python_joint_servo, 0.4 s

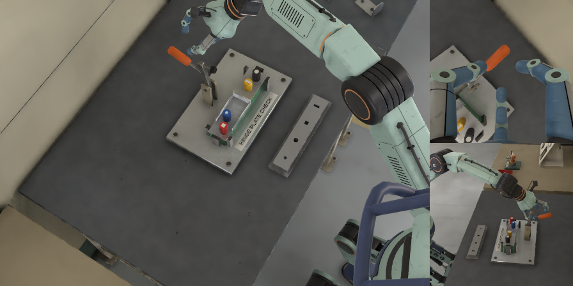R joints 18 34 56 42 60 32, 703 -86 224, 52 39 -76, 46 -88 -14, 50, tips 0 -33 146, 29 16 146, -29 17 147. Torso joints 158. Base. Camera 157 486 1314, 28 -31 -91, -80 -59 -4
arm.servo_j([0.321, 0.596, 0.979, 0.738, 1.042, 0.562])
arm.gripper.move(0.050)
arm.move_thumb(0.000, -0.033, 0.146)
arm.move_index(0.029, 0.016, 0.146)
arm.move_middle(-0.029, 0.017, 0.147)
torso.move(0.158)
base.move(0.000, 0.000, 0.000)

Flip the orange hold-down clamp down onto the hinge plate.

arm.servo_j([0.247, 0.655, 1.001, 0.786, 0.832, 0.720])
arm.move_middle(-0.028, 0.016, 0.146)
